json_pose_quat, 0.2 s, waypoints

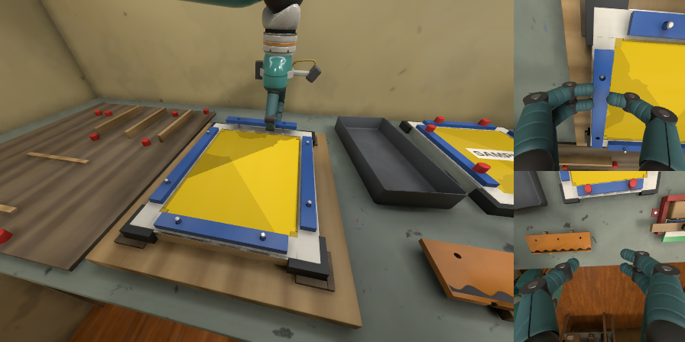R 334 -428 203, 0 0 -100, 1 -100 0, 60, tips 0 -39 145, 12 38 146, -12 38 146. L 573 57 55, 0 2 -100, -100 -1 -1, 14, tips 0 18 128, 12 -14 130, -12 -14 130. Base. Head 12 41. Camera 191 17 247, 74 15 -66, 20 -98 0
{"right": {"position": [0.334, -0.428, 0.203], "rotation": [0.001, 1.000, 0.003, -0.001], "gripper": 0.060, "thumb": [0.000, -0.039, 0.145], "index": [0.012, 0.038, 0.146], "middle": [-0.012, 0.038, 0.146]}, "left": {"position": [0.573, 0.057, 0.055], "rotation": [0.010, -0.710, 0.704, 0.007], "gripper": 0.014, "thumb": [0.000, 0.018, 0.128], "index": [0.012, -0.014, 0.130], "middle": [-0.012, -0.014, 0.130]}, "base": [0.000, 0.000, 0.000], "head": [0.201, 0.722]}

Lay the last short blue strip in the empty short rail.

{"right": {"index": [0.012, 0.038, 0.147], "middle": [-0.012, 0.038, 0.147]}, "left": {"position": [0.573, 0.057, 0.051], "rotation": [0.008, -0.710, 0.704, 0.004], "gripper": 0.000, "thumb": [0.000, 0.002, 0.119], "index": [0.012, 0.000, 0.122], "middle": [-0.012, -0.001, 0.122]}, "head": [0.201, 0.721]}
